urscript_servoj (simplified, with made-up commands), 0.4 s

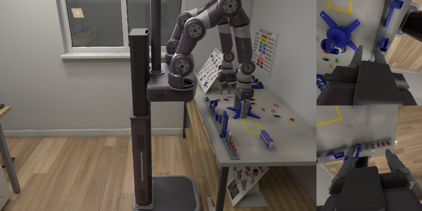R joints 8 17 25 122 0 16 -8, 344 -230 191, 0 0 -100, 0 -100 0, 94. L joints -16 21 33 111 0 15 -73, 361 101 157, 1 0 -100, -100 -1 -1, 38. Torso joints 797. Base. Camera -68 -1304 725, 1 91 -42, 100 -2 -1
right: servoj([0.1434, 0.2993, 0.4344, 2.1331, 0.0007, 0.2764, -0.1442])
right: rq_move(0)
left: servoj([-0.2844, 0.3654, 0.5784, 1.9328, -0.0012, 0.2550, -1.2791])
left: rq_move(151)
set_torso([0.797])
set_base([0.000, 0.000, 0.0000])

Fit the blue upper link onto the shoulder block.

right: servoj([0.1429, 0.3009, 0.4342, 2.1313, 0.0005, 0.2765, -0.1435])
left: servoj([-0.3728, 0.3492, 0.6864, 2.0311, 0.0503, 0.0723, -1.2428])
set_base([0.000, 0.000, -0.0001])
